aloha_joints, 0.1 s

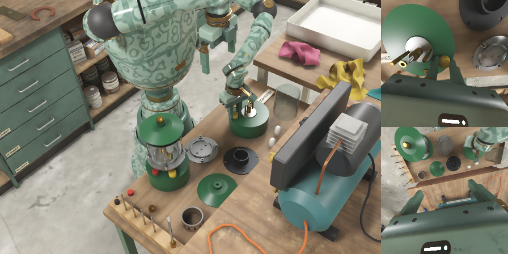R joints 132 32 -106 88 -99 118 -167, 471 -171 505, 0 0 -100, 0 100 0, 110. L joints 73 14 -102 92 93 -89 -90, 394 22 91, 0 0 -100, -33 -94 0, 26. Torso joints 387. Base. Camera 1049 -919 1209, -48 50 -72, 77 64 -6
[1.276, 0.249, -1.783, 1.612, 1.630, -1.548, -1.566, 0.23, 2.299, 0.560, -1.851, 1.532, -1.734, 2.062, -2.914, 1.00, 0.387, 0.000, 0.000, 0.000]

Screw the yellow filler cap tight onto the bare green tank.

[1.275, 0.248, -1.782, 1.609, 1.630, -1.547, -1.568, 0.37, 2.299, 0.559, -1.851, 1.531, -1.734, 2.062, -2.914, 1.00, 0.387, 0.000, 0.000, 0.000]
